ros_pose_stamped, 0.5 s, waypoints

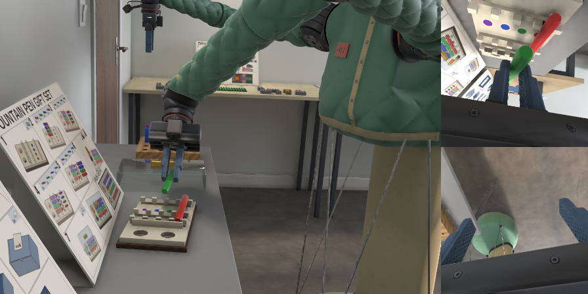R 551 -632 305, 0 0 -100, -34 -94 0, 110. L 746 169 93, 32 63 -71, -89 46 0, 14. Camera 1089 1123 422, -42 -87 -25, -91 42 5
right_pose: {position: {x: 0.5513, y: -0.6323, z: 0.3049}, orientation: {x: -0.985, y: 0.173, z: -0.001, w: 0.000}}
right_gripper: {position: 0.1100}
left_pose: {position: {x: 0.7458, y: 0.1686, z: 0.0935}, orientation: {x: -0.481, y: 0.789, z: 0.201, w: 0.325}}
left_gripper: {position: 0.0136}

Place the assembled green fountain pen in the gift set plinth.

right_pose: {position: {x: 0.5509, y: -0.6329, z: 0.3049}, orientation: {x: -0.985, y: 0.173, z: -0.001, w: 0.001}}
left_pose: {position: {x: 0.7485, y: 0.1832, z: 0.0724}, orientation: {x: -0.480, y: 0.790, z: 0.200, w: 0.325}}
left_gripper: {position: 0.0000}
